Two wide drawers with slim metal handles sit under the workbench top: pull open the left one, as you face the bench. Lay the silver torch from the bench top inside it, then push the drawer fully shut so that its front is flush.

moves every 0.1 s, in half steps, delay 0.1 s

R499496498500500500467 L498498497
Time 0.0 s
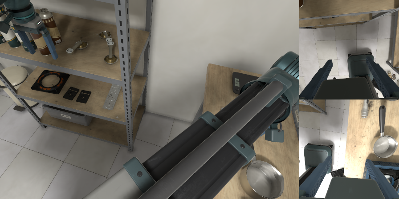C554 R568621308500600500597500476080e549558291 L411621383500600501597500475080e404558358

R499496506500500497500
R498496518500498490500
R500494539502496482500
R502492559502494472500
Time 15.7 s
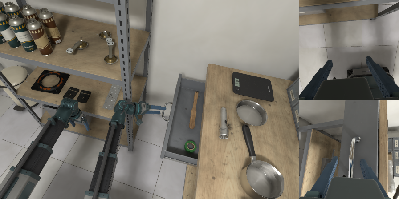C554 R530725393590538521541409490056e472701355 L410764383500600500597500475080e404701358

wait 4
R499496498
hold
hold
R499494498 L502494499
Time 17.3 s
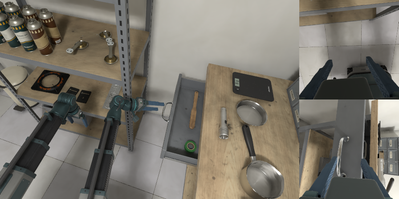C554 R527713392590537521540409489056e469690354 L410752383500600500597500475080e404690358

R499444498e500454500 L500438497e500454500
R499442498e500454500 L500436497e500454500
R499444498e500454500 L500436500e500454500
R500444497e500454500 L500436500e500454500
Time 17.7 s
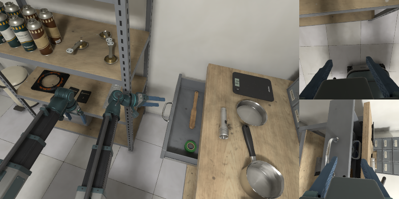C554 R527702392591536522539409489056e468680354 L410742383500600500597500475080e404680358

R502446499e501454502 L499436498e500454500
R502446499e501454502 L499438498e500454500
R499446498e500454500 L499438498e500454500
R499442498e499454498 L500436500e500454500
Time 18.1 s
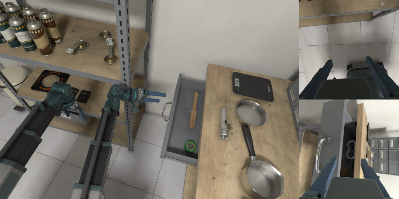C554 R527692392590537521540409489056e469670354 L410732383500600500597500475080e404670358

R499444498e500454500 L500436497e500454500
R500446497e500454500 L500438497e500454500
R500446497e500454500 L499438498e500454500
R500446497e500454500 L500438500e500454500
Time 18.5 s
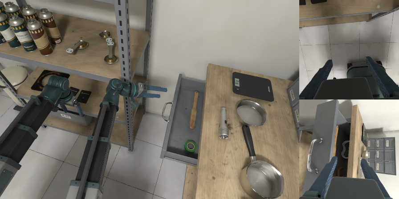C554 R527682392590537521540409489056e469660353 L410722383500600500597500475080e404660358

R500444500e498454501 L500438500e500454500
R499444498e498454501 L500438497e500454500
R499444498e498454501 L500436497e500454500
R499446498e500454500 L499440498e500454500
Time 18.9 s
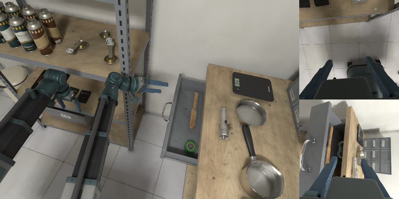C554 R527672392591537521539409489056e469650354 L410712383500600500597500475080e404650358

R500454497e501454502 L500446500e500454500
R500462497e503460500 L499456498e500460500
R500474497e503474500 L500470497e500474500
hold
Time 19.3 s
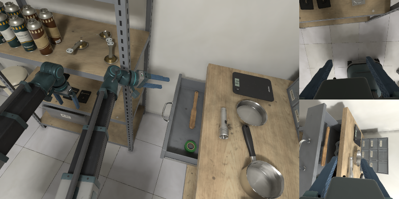C554 R527664392590538521541409490056e469641353 L410703383500600500597500475080e404641358

hold
hold
hold
R513502494503498505500
R529512489507498510500
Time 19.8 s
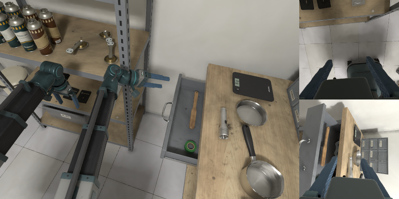C554 R527664392590538521541409490056e469639353 L410702383500600500597500475080e404639358

R554526479513496518500
R573536471517496527500
R584540466521494530500
R585538468522494531500
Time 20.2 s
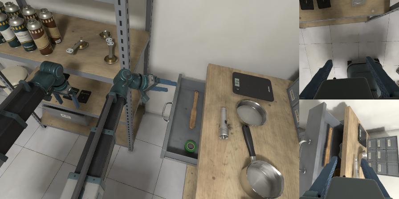C554 R537669389584547527552416484056e480639347 L410702383500600500597500475080e404639358

R586536467520494532500
R585532468520494532500
R585526468522494531500
R585522468522494531500
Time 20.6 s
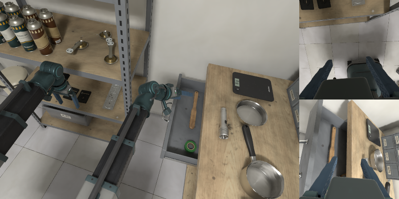C554 R555677383571560538570433475056e502639335 L410702383500600500597500475080e404639358

R586520467520492532500
R585516468520492532500
R585510468520494532500
R583506469522494531500
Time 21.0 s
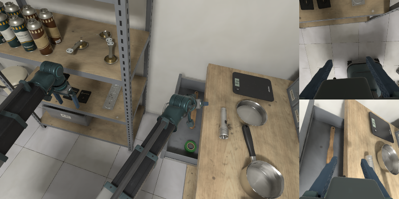C554 R573682376554568550584455471056e526639323 L411702383500600500597500475080e404639358

R583500469522494531500
R580496468522494531500
R580492468520494532500
R575488472519494528500
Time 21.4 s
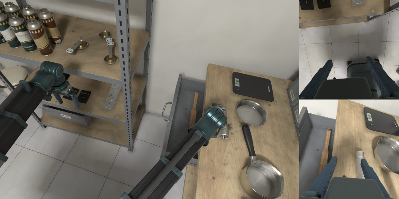C554 R591683370536569562593479469056e551639312 L411702383500600500597500475080e404639358

R560488478516496523500
R537488484510496515500
R517492493
R505494497501500502500
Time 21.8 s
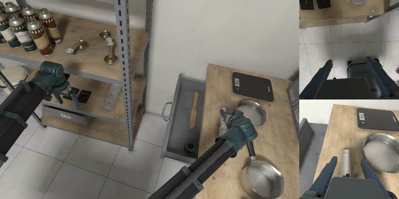C554 R604682365522567571596499471056e570639305 L411702383500600500597500475080e404639358

hold
hold
R499496498500500500500
R497496500500500500497
R490500500498496501500
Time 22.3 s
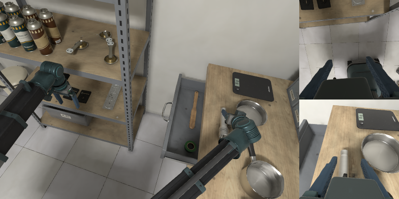C554 R605682365522567571596500471056e571639304 L411702383500600500597500475080e404639358

R484506501494492502500
R484520501485492503500
R488532504477496506500
R494540502471498508500
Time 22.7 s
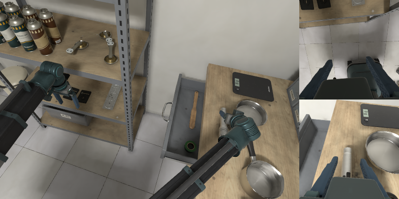C554 R602685366517572567597500476053e572639306 L411702383500600501597500475080e404639358

R498540501469500507500
R499536498469500507500
R497530500471500508500
R499522498476500507500
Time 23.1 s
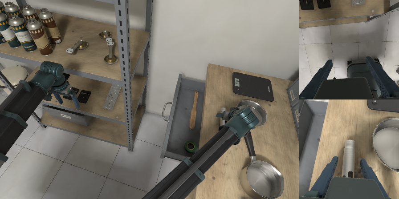C554 R602693366513585551597500476053e574639316 L411702383500600501597500475080e404639358

R500514500483500504500
R499504498491500501500
hold
hold
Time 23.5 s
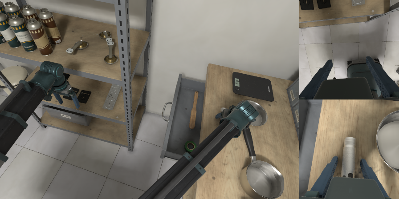C554 R602696366511590541597500476053e577639323 L411702383500600500597500475080e404639358

R499496498500500500460
R499496498500500500460
R499496498500500500460
hold
R499496498500500500460
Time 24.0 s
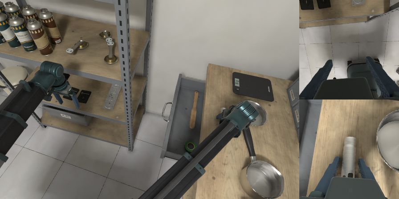C554 R602697366511590541597500476038e577639323 L411702383500600500597500475080e404639358

R499496498500500500469
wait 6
R499494498 L497496500
R499486498e501490502 L497486500e498490501
R497472500e501476502 L499472498e500476500
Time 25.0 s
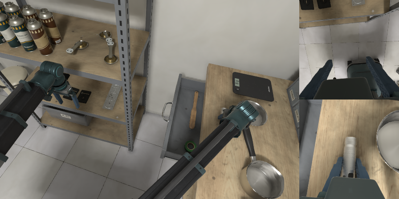C554 R602696366510590541597500476029e577639323 L411702383500600500597500475080e404639358

R497462500e500466503 L499462498e500466500
R499462498e500468500 L499466498e500468500
R499476498e501482502 L499478498
Re501496502 L499492498
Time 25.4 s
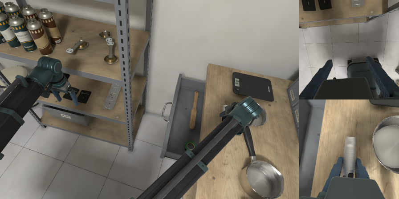C554 R602690366511590541597500476029e577634323 L411696383500600500597500475080e404634358

hold
hold
hold
R484496501
R469496507
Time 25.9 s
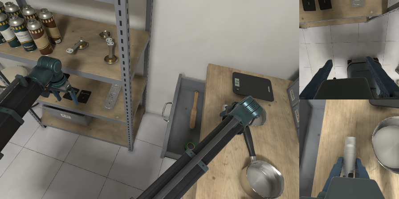C554 R602690366510590541597500476029e577633323 L411696383500600500597500475080e404633358

R444496514
R427494521
R411494526
R409496527
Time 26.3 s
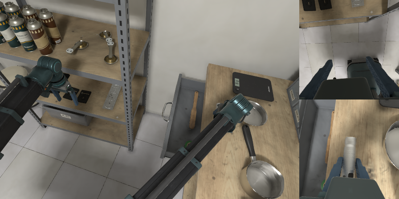C554 R592690369510590541597500476029e568633325 L411696383500600501597500475080e404633358

R407496528
R407496528
R411496526
R417496524
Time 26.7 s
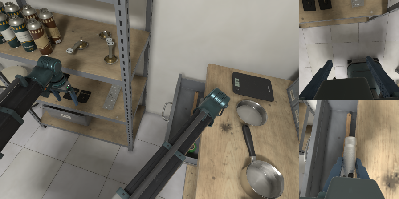C554 R573690375511590541597500476029e551633329 L411696383500600500597500475080e404633358

R437496517
R458496513
R479496505
R493496500
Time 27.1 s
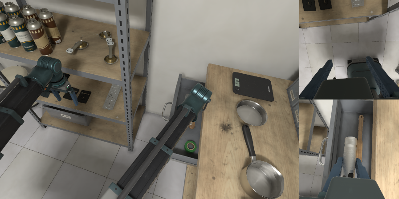C554 R560690380511590541597500476029e539633332 L411696383500600500597500475080e404633358

hold
R499496498
hold
R499502498e501506502 L499504498e500506500
R499512498e501518502 L499514498e500518500
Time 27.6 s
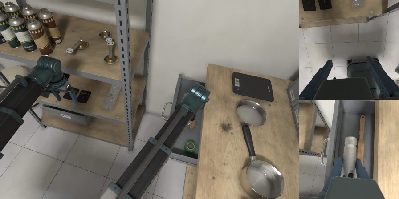C554 R559690380510590541597500476029e538633333 L411696383500600500597500475080e404633358

R499526498e501530502 L499528498e500530500
R499538498e501540502 L499538498e500540500
R499548498e502546506 L499550498e500546500
R499556498e504546509 L499558498e500546500
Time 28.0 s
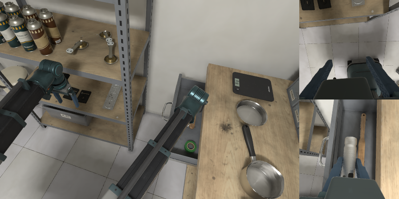C554 R559696380510590541597500476029e538639333 L411702383500600500597500475080e404639358

R499556498e503546508 L499558498e500546500
R499552498e502546503 L499556498e500546500
R498552497e501546502 L499558498e500546500
R498552497e501546502 L499556498e500546500
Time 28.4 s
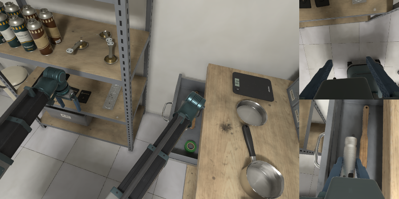C554 R559706380510591540597500476029e538649334 L411712383500600500597500475080e404649358

R499550498e501546502 L499556498e500546500
R499552498e502546503 L499556498e500546500
R499554498e502546503 L499558498e500546500
R499550498e501546502 L499556498e501546502
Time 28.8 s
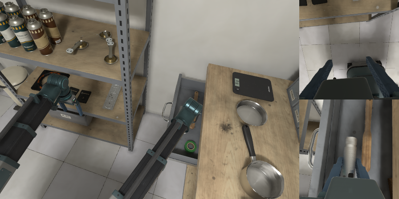C554 R559716380510591540597500476029e538659333 L411722383500600500597500475080e404659358

R499550498e501546502 L499556498e501546502
R499550498e501546502 L499554498e501546502
R499552498e502546503 L500556500e500546503
R499548498e500546500 L500552500e500546503
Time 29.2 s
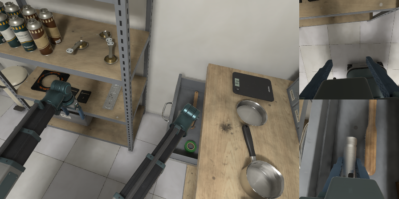C554 R559726380510591540597500476029e538669333 L411732383500600501597500475080e404669357

R499540498e498546494 L499544498e500546500
R499526498e498532494 L499530498e500532500
hold
hold
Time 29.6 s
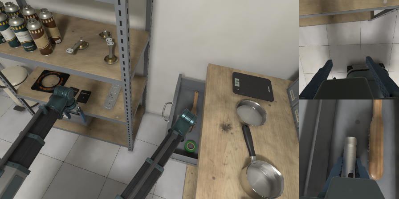C554 R559735380510590542597500476029e538678333 L411741383500600500597500475080e404678358

hold
hold
R500498497498500501514
hold
hold
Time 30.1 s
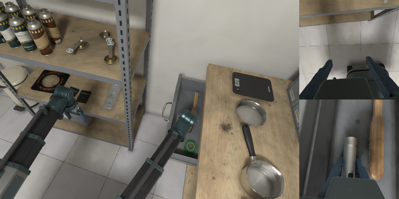C554 R559735380510590542597500476029e538678333 L411741383500600500597500475080e404678358

R499498498
hold
hold
R499496498502500499500
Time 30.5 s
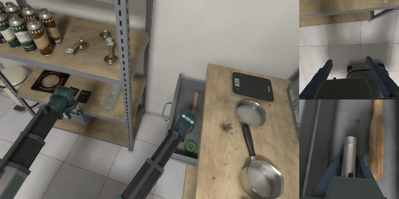C554 R559735380510591541597500476043e538678333 L411741383500600500597500475080e404678358

R500492500505500497500
R501486502510500498500
R502476503519500496500
R505464504529500492500
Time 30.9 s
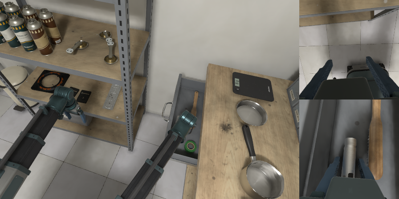C554 R559734380511588545597500476043e538678331 L411741383500600500597500475080e404678358

R505454507535500490500
R506446508538500491460
R506440508539500490460
R506438505535500488460
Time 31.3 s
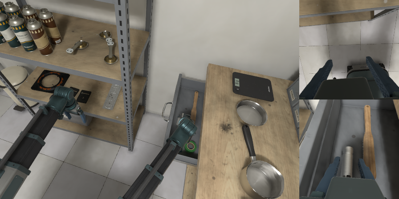C554 R560725382516574565597500476043e536678322 L411741383500600500597500475080e404678358

R506448501527500483500
R505458497518500477500
R505470489508502470500
R504478485498504465500
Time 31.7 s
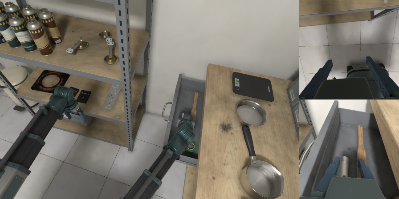C554 R562715382525559577597491475043e532678314 L411741383500600500597500475080e404678358

R504482485494504463500
R503480483493504461462
R503476483493504461500
R505472482493506461500
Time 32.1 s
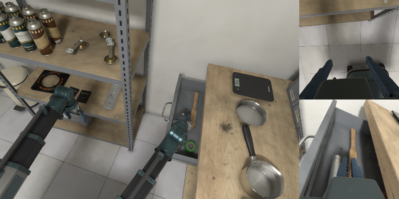C554 R562712379542554573590465474002e523678312 L411741383500600500597500475080e404678358

R506470484491506462500
R503466483491504462500
R503462483493504461500
R502460482491504462500
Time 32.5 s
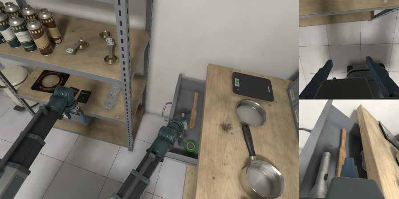C554 R563706376557545569576441475000e515678311 L411741383500600500597500475080e404678358

R496464483490508465500
R481470484488510469500
R461482486483516475500
R444494486480522482500
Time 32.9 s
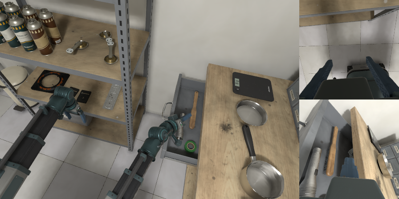C554 R561700373570535562559423477000e507678311 L411741383500600500597500475080e404678358

R434498485478528486500
R428498484476530487500 L499498498
R424496485476530487500
R424494485478528489500
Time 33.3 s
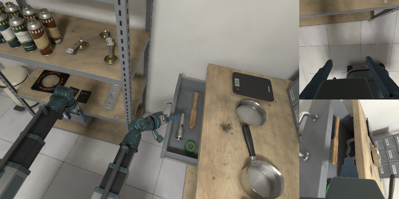C554 R547700370584535541546414480000e490678318 L410741383500600500597500475080e404678358

R426492485478528489500
R432490486479526490500
R449490489483522493500
R465492492489514495500
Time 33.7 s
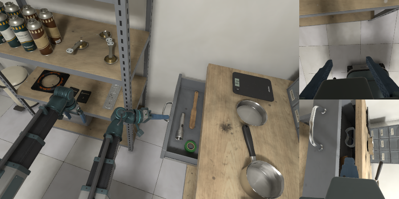C554 R532699367592533519536408485000e473678329 L410741383500600500597500475080e404678358

R484496494494508499500
hold
hold
hold
